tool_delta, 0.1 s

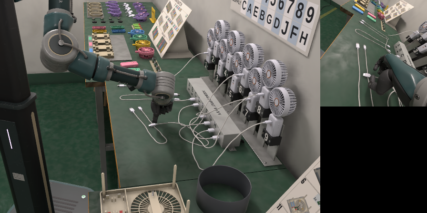R 10 638 994, -8 100 1, 10 -1 100, 6, tips 18 32 107, 18 63 108, 6 43 74, -10 40 66, -21 39 59. Base. Camera 1470, 2 51 86, 100 -4 0

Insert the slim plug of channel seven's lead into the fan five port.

R497500502500502497501t500499501i500500500m500500500r500500500l500500500 B500500500
